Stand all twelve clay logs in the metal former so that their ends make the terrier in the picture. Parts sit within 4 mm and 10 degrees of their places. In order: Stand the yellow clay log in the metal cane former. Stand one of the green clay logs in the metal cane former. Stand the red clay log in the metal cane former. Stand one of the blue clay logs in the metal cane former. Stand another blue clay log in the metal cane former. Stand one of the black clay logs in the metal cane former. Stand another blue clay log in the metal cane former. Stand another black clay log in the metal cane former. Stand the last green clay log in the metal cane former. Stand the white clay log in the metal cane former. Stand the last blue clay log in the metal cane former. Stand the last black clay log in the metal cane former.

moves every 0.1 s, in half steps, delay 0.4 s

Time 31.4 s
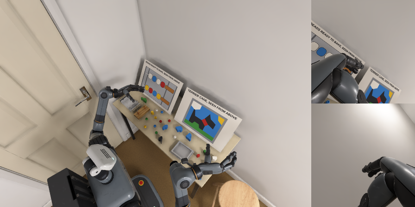C555 R558704323552513584584476452096t517487622i529606624m506607625r482607621e509788259 L451726430586517452452495413096t517513622i529394624m506393625r482393621e365789388

hold
R500496500 L500496500
R500490500e500490500 L500490500e500490500
R500480500e499480499 L500480500e500480497
R499472499e499472499 L499472499e500470497
R499464499e500464500 L499464499e500464500
R500454500e503456503 L500454500e500458503
R500446500e507450507 L500446500e500450508
R500450500e506452506 L500450500e500454506
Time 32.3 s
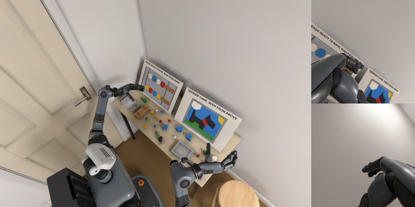C555 R558701323552513584584476452096t517487622i529606624m506607625r482607621e509786259 L451723430586517452452495413096t517513622i529394624m506393625r482393621e365787389

R500456500e501458501 L500456500e499458501
R501460499e499460499 L500460500e500460500
R500458500e500460500 L500458500e500460500
R500462500e499460499 L500460500e501460499
R500460500e499460499 L500460500e499460499
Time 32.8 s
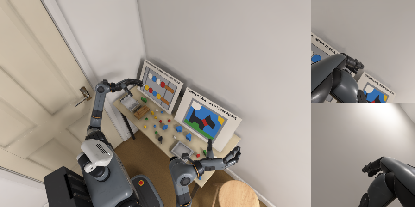C555 R557688323552513584584476452096t517487622i529606624m506607625r482607621e511774261 L450710430586517452452495413096t517513622i529394624m506393625r482393621e365775390

R499460499e499460499 L501460499e500460497
R499458499e500458500 L501458499e500458500
R500460500e499460499 L499460499e501460499
R500458500e500458500 L499458499e500458500
R500458500e500458500 L500456500e500458500
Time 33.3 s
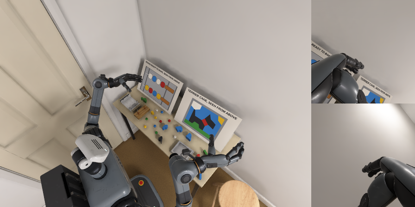C555 R558677323552513584584476452096t517487622i529606624m506607625r482607621e511763260 L451699430586517452452495413096t517513622i529394624m506393625r482393621e365764390

R500458500e500458500 L500456500e500458500
R500458500e500458500 L500458500e500458500
R500458500e500458500 L500460500e499458499
R501460499e499460499 L500462500e500460497
R501460499e499460499 L500460500e501460499
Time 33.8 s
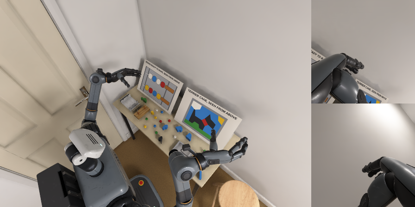C555 R557666323552513584584476452096t517487622i529606624m506607625r482607621e511751260 L451688430586517452452495413096t517513622i529394624m506393625r482393621e365753390

R499458499e500458500 L500456500e501458501
R499458499e500458500 L500456500e499458501
R500458500e500460500 L500460500e499460499
R500462500e499462499 L500462500e500462497
R500468500e494466494 L500468500e501466493
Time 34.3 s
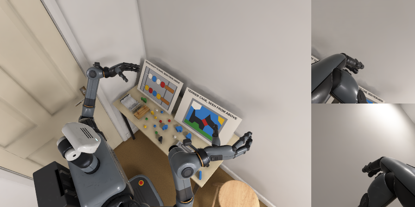C555 R558655323552513584584476452096t517487622i529606624m506607625r482607621e510740260 L451677430586517452452495413096t517513622i529394624m506393625r482393621e365741389

R500478500e491474492 L499478499e500472492
R500488500e496486496 L500488497e500486494
hold
L501498501
hold
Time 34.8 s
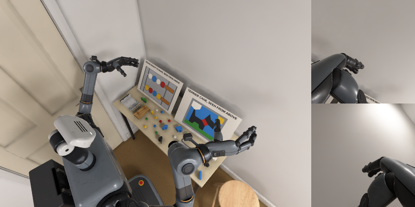C555 R558645323552513584584476452096t517487622i529606624m506607625r482607621e510729260 L451667430586517452452496413096t517513622i529394624m506393625r482393621e365731389

hold
hold
B504500497
B515500488
B530499475
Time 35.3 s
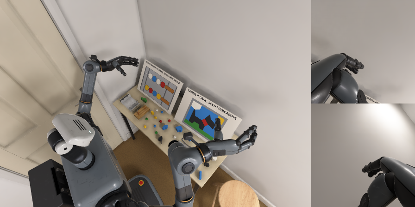C555 R558644323552513584584476452096t517487622i529606624m506607625r482607621e509728259 L451666430586517452452495413096t517513622i529394624m506393625r482393621e365729388

R513506504 L514504505 B542499465
B547498462
B543499466
B530499476
B514500491
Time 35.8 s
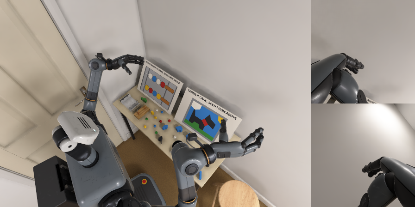C555 R564643319556513582582476448096t517487622i529606624m506607625r482607621e514728259 L463665432584517448448496415096t517513622i529394624m506393625r482393621e374729393

R476488492
R476488495 L475494494
hold
hold
hold
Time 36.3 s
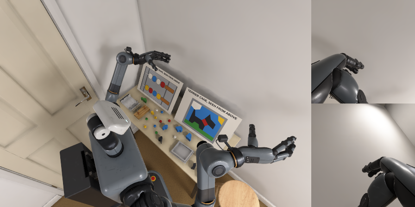C555 R585645314563514576577477441096t517487622i529606623m506607625r482607621e526728257 L494666435578517440440495420096t517513622i529394623m506393625r482393621e401729406

hold
hold
hold
L497498500
hold
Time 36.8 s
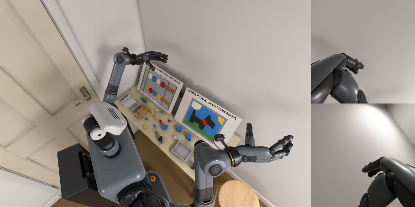C555 R583644315563514577577476441096t517487622i529606623m506607625r482607621e526728258 L491666435579517441440495420096t517513622i529394623m506393625r482393621e400729405

L504502501m500507500r500502500
Lm500533495r502520501
Lm500556474r504551488
Li500501500m500553458r505563459
Lm500530460r503545449
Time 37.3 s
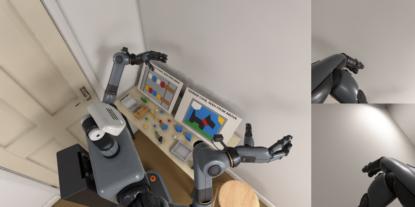C555 R582644314563513577577476441096t517487622i529606623m506607625r482607621e526728258 L490666435579517441440495420096t517513622i529394623m506393625r482393621e400729405

Lm500510477
Lm500503491
Lm500501494r500501494
Lr500500496
L501498498498500499500
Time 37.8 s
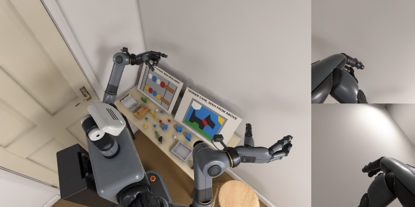C555 R582644314563513577577476441096t517487622i529606623m506607625r482607621e526728258 L490666435579517441440495420071t517513622i529395624m506455583r487460579e400729405

L510496497492500497500r500499498
L519496494486500495500e500500500
L526494492479500492500e496498499
L533490489468500489500e496500499
L541490488461502486500e498500499
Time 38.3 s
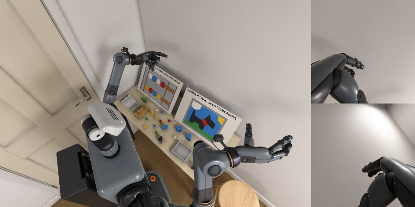C555 R582644314563513577577476441096t517487622i529606623m506607625r482607621e526728258 L491666435579516440440495420071t517513622i529395624m506457575r487460567e400729405

L547492487452502485500e498500496
L549494486443502483500e496502495
L552496486434502482500e496504495
L554502487424504482500e496502495
L553508489414506482500e495502494
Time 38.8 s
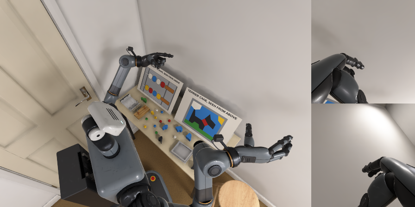C555 R582644314563513577577476441096t517487622i529606623m506607625r482607621e526728258 L500663432578491438438479424071t517513622i529395624m506457575r487460567e400729405

L552520493406506484500e495502494
L550534496400504485500e493504493
L544550500395504485500e493504490
L540566502390502485500e491504489
L534584505386500484500e491502489
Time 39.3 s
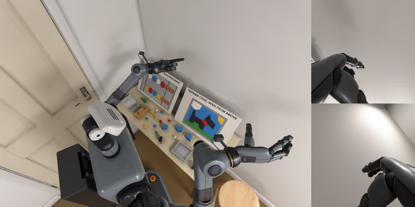C555 R582644314563513577577476441096t517487622i529606623m506607625r482607621e526727258 L514661430570441460429446455071t517513622i529395624m506457575r487460567e399729404

L523600502386496484500e489504487
L513616499387490485500e489504487
L499622502388482481500e489506485
L479622512392474476500e491510479
L459622515394464473500e491516469
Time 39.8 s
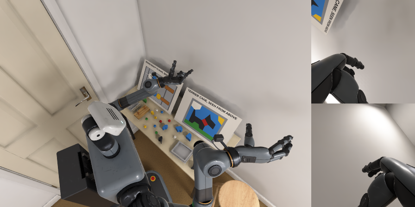C555 R582644314563513577577476441096t517487622i529606623m506607625r482607621e526727258 L525679433558426533419445518071t517513622i529395624m506457575r487460567e398731401

L450622508401458470500e493516465
L443622493406454469500e494516464
L438620480413452470500e495518462
L437612467422450471500e497516463
L437602457430448474500e500514463
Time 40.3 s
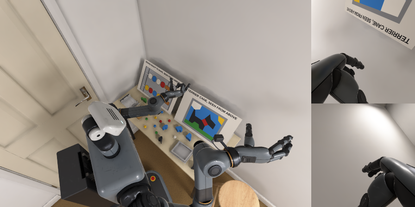C555 R582644314563513577577476441096t517487622i529606623m506607625r482607621e526728258 L519714437530484594405497530071t517513622i529395624m506457575r487460567e396734394

L438592450438448477500e501512464
L439580444447448481500e501512468
L441568442455450484500e502512470
L447556444462454487500e501510471
L453546449470458491500e503508475
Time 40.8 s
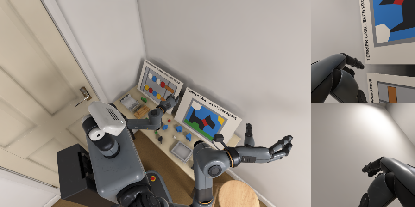C555 R582644314563513577577476441096t517487622i529606623m506607625r482607621e526727258 L501747429492552585408528474071t517513622i529395624m506457575r487460567e394738384

L458536452476462492500e502506480
L465528460482470494500e500506483
L472520467487476498500e501504486
L479512478491482499500e503504490
L488506486494488498500e502502494
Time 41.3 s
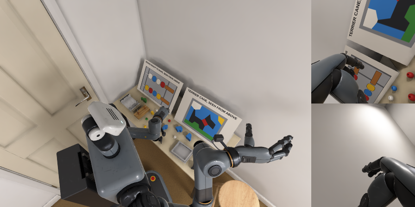C555 R582644314563513577577476441096t517487622i529606623m506607625r482607621e526727258 L486764412472580553432522430071t517513622i529395624m506457575r487460567e393740377

L495502494
hold
hold
L500500503i500501501
L495500511499498502500t500494502i499511502
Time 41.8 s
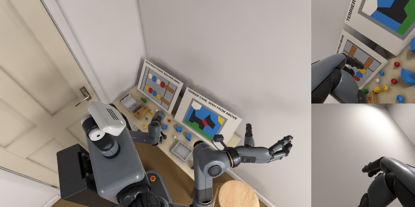C555 R582644314563513577577476441096t517487622i529606623m506607625r482607621e526728258 L480769405467586539446517417071t517513622i529395624m506457575r487460567e393741373

L488500523t500489502i498517502
L476500544500494500500t500488501
L464500563501492498500t500488500i499510499
L458504576500490500500t500490499i499509499
L453512582502488501500t500488500i499510500e468476517
L452530584502488501500t500487500i499512500e471476516
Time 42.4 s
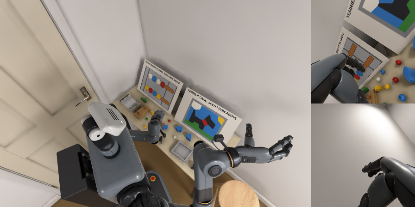C555 R582644314563513577577476441096t517487622i529606623m506607625r482607621e526728258 L478769408466586538447516416057t517505624i528408626m506457575r487460567e392740373

L456546582500490500500t500488500i499512500e476480512
L462556569500492500500t500490500i500507500e484488508
L471558551503494500500t500492500i500505500e494494505
L482546529503496500500t500493500i500503500
L492530514t500497499i499509498m500500499r500500499
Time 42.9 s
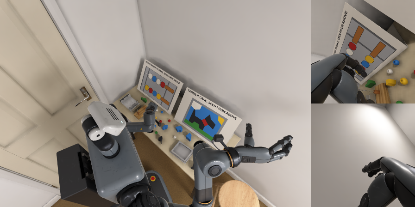C555 R582644314563513577577476441096t517487622i529606623m506607625r482607621e526727258 L466774429462586534456516411031t517488624i526424625m506457575r487460567e384735377

L498514503t500501500i500502500m500499500r500501500
Lt500499500i500502500r500500501
Lt500487498i499510497m500500499r500500499
Lt500499500i500498500m500500501r500499500
L502502501t500500501
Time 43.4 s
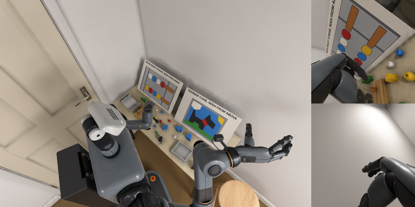C555 R582644314563513577577476441096t517487622i529606623m506607625r482607621e526728258 L460785439460585533460517410015t517477623i525434624m506456574r487460566e383733378

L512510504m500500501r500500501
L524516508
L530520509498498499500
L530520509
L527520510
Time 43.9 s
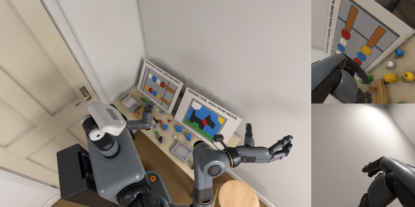C555 R582644314563513577577476441096t517487622i529606623m506607625r482607621e526728258 L460786439460585533460517410014t517475623i525433624m506456575r487459566e383733378

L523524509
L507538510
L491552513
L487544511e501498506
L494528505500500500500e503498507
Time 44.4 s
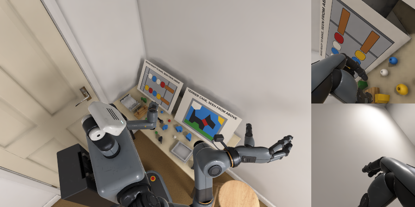C555 R582644314563513577577476441096t517487622i529606623m506607625r482607621e526728258 L468791442460586532461516409015t517476624i525432625m506456575r487460567e390738380

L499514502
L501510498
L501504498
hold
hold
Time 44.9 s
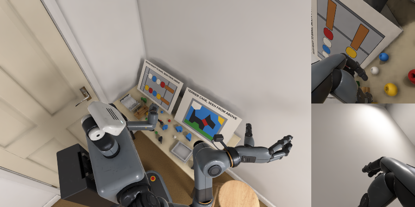C555 R582644314563513577577476441096t517487622i529606623m506607625r482607621e526727258 L467801444460586533461516409015t517476624i525432625m506456575r487460567e393738381

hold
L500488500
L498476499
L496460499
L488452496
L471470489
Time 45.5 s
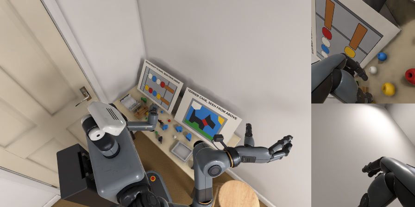C555 R582644314563513577577476441096t517487622i529606623m506607625r482607621e526727258 L467802444460586532461516409015t517476624i525432625m506456575r487460567e393739381

L456496483
L463510486
L481514492
L492510497
hold
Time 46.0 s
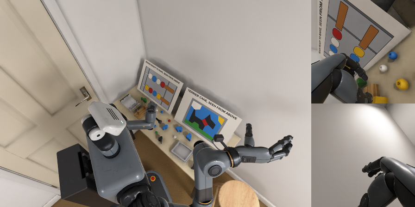C555 R582644314563513577577476441096t517487622i529606623m506607625r482607621e526727258 L463794442460586532461516409015t517476624i525432625m506456575r487460567e388736380

hold
L500500500
L499502502
L493514507500496500500e503500507
L489526512500494500500
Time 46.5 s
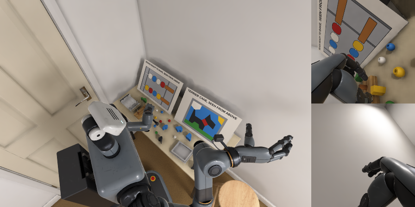C555 R582644314563513577577476441096t517487622i529606623m506607625r482607621e526727258 L459796441460586532461516409015t517476624i525432625m506456575r487460567e384734377

L491528509
L496522505
L500516500
L500510500
hold
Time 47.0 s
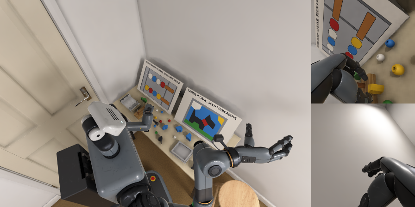C555 R582644314563513577577476441096t517487622i529606623m506607625r482607621e526728258 L457799442459586531464516408015t517476624i525432625m506456575r487460567e385735378

L500500500
hold
hold
Lt500492499i500504500
hold
hold
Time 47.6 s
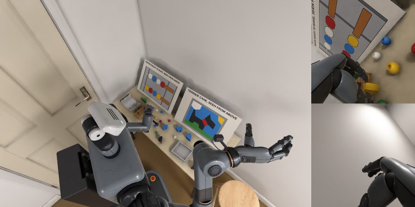C555 R582644314563513577577476441096t517487622i529606623m506607625r482607621e526727258 L457802443459586531464516408015t517476624i525432625m506456575r487460567e386735378

Lt500496500i500504500
Lt500497500i500504500
Lt500497500i500504500
Lt500496500i500504500
Lt500499499i500502499
Lt501495498i500505498m500500498r500500498
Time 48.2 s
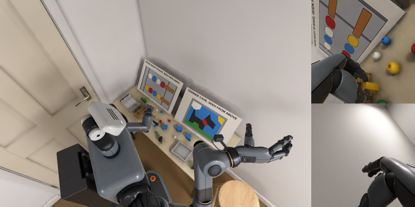C555 R582644314563513577577476441096t517487622i529606623m506607625r482607621e526728258 L457802443459586531463516408005t517468623i525437625m506456575r487460567e386735378

Lt501493497i499507497m500500497r500500497
L500494500
L500482500t501493498m500500497r500500497
L505464494500502500500i499507498m500500497r500500497
L515446483500506500500m500500497
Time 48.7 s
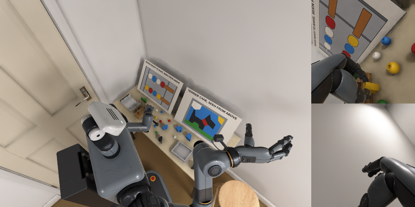C555 R582644314563513577577476441096t517487622i529606623m506607625r482607621e526728258 L457802443459586531463516408002t517466623i525439624m506456574r487460566e386735378

L530440465500516500500t501493498m500500497r500500497
L551444443502526501500m500500497e491492506
L568458423503534500500t502492498i499508497m500500497r500500497e500498510
L577478415501538498500t502490498i499509497m500500497r500499497e510504507
L582492411498540499500m500500497e518510506
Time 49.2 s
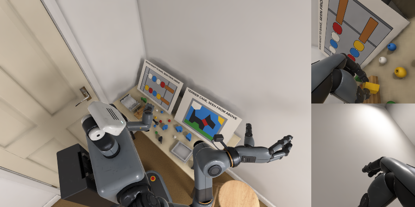C555 R582644314563513577577476441096t517487622i529606623m506607625r482607621e526728258 L459793440461586533460516410001t516466623i525440624m506456570r487460562e384734377

L583498409498540499500i499510497m500500497e526514509
L580500410498540499500m500499498r500499499
L580502410498542499500
L581502408500542497500
L583502409500542497500
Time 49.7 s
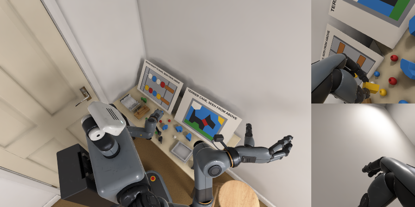C555 R582644314563513577577476441096t517487622i529606623m506607625r482607621e526727258 L479786419474586545433517428001t516465623i525440624m506456565r487459557e385734379

L583502409498542499500e548520512
L582502411498542499500e552518513
L582500411498542499500e556518508
L580500410498542499500e558518505
L580502410497542498500e561516505
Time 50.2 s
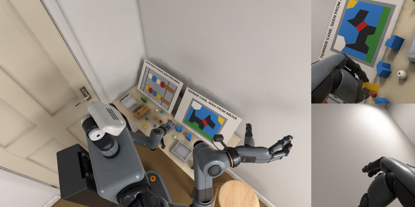C555 R582644314563513577577476441096t517487622i529606623m506607625r482607621e526727258 L502786395494585552411518459001t516465623i525440625m506455563r487458557e394740380

L580502413497542498500t503490497r500499500
L575506421498538499500
L561512436498532499500
L542516456498522499500
L519516477498512499500
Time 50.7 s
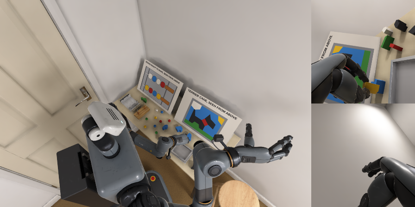C555 R582644314563513577577476441096t517487622i529606623m506607625r482607621e526728258 L525786371514586550402519496001t516465623i525440625m506455563r487458557e410745382

L509512491
hold
hold
hold
L483500507498500496500
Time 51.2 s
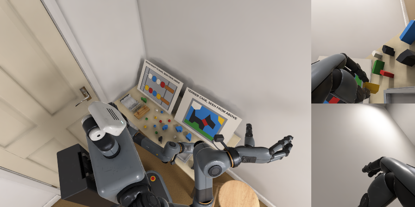C555 R582644314563513577577476441096t517487622i529606623m506607625r482607621e526727258 L537789358525585546403519516001t516465623i525440625m506455563r486457557e422747382

L468500514499500494500
L475500511
hold
hold
hold
hold
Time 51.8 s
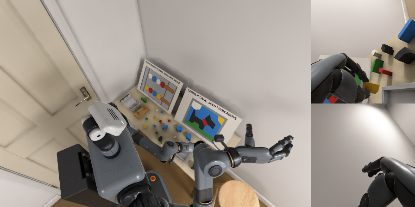C555 R582644314563513577577476441096t517487622i529606623m506607625r482607621e526728258 L534790360526585545404521516001t516465623i525440625m506455563r486457557e418746383

hold
L497500500497502500500
L499502502496502502500
L499506502
L500508500
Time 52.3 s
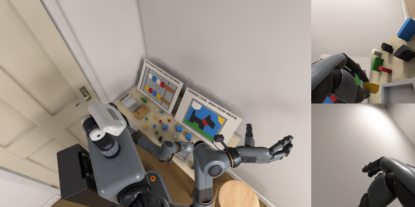C555 R582644314563513577577476441096t517487622i529606623m506607625r482607621e526728258 L533790360527585545404522516001t516465623i525440625m506455563r486457557e417746383

L500512500
L500512500
L500510500
L500510500
L500512500
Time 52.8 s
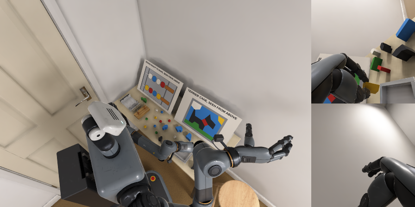C555 R582644314563513577577476441096t517487622i529606623m506607625r482607621e526728258 L533791360526586544404521517001t516465623i525440625m506455563r486457557e417745384

L498512499t504490497i499510496
L498512499
L500512500
L500510500e505498506
L501510498e505498506
